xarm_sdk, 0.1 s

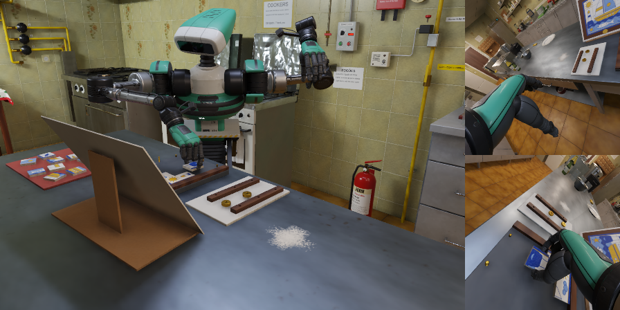R 543 -37 52, 0 3 -100, 72 70 2, 31, tips 16 13 125, 15 73 125, 6 45 63, -10 42 56, -22 42 51. L 379 366 307, 16 0 -99, -99 0 -16, 96, tips 15 12 123, 21 -106 124, 4 -106 125, -13 -107 122, -28 -104 102. Base. Camera 1627 68 468, -94 2 -34, 3 100 -1
right.set_servo_cartesian([543.0, -36.7, 51.9, 179.0, -1.3, 134.2])
right.set_gripper_position(271)
right.move_thumb(15.7, 13.1, 124.6)
right.move_index(15.2, 72.8, 125.5)
right.move_middle(6.4, 44.7, 63.0)
right.move_ring(-10.5, 42.2, 56.2)
right.move_little(-22.0, 41.6, 51.3)
left.set_servo_cartesian([379.2, 366.2, 306.7, -170.9, 0.1, -89.7])
left.set_gripper_position(850)
left.move_thumb(15.0, 12.0, 123.1)
left.move_index(21.1, -105.7, 124.2)
left.move_middle(4.0, -106.2, 125.3)
left.move_ring(-12.5, -106.9, 121.5)
left.move_little(-28.1, -104.4, 102.2)
base.move(0.0, 0.0, 0.0)

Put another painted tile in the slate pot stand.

right.set_servo_cartesian([544.5, -36.2, 39.5, 179.0, -1.4, 134.4])
right.set_gripper_position(136)
right.move_thumb(16.7, 28.0, 123.1)
right.move_index(16.5, 58.1, 122.6)
right.move_middle(6.4, 44.7, 62.9)
right.move_ring(-10.7, 42.4, 55.9)
right.move_little(-21.3, 40.7, 51.9)
left.set_servo_cartesian([379.3, 366.1, 306.8, -171.0, 0.1, -89.7])
base.move(-0.1, -0.2, 0.0)
